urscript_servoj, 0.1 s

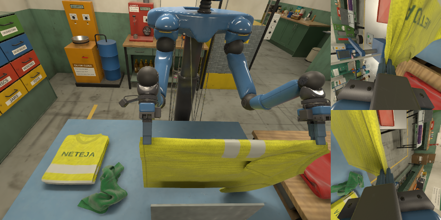R joints 10 49 100 8 -102 -95, 729 -302 1272, 74 0 -68, 68 0 74, 6. L joints 11 49 99 8 -101 -96, 734 311 1270, 73 0 -68, -68 0 -73, 6. Torso joints 716. Base. Camera 1061 -274 1690, -76 6 -65, 4 100 5
servoj([0.1753, 0.8547, 1.7492, 0.1311, -1.7827, -1.6638]) # right
rq_move(240) # right
servoj([0.1914, 0.8622, 1.7217, 0.1425, -1.7659, -1.6716]) # left
rq_move(239) # left
set_torso([0.716])
set_base([0.000, 0.000, 0.0000])

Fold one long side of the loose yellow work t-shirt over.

servoj([0.1754, 0.8915, 1.7430, 0.1324, -1.7699, -1.6635]) # right
rq_move(236) # right
servoj([0.1909, 0.8980, 1.7163, 0.1451, -1.7519, -1.6690]) # left
rq_move(236) # left
set_base([0.000, 0.000, 0.0001])
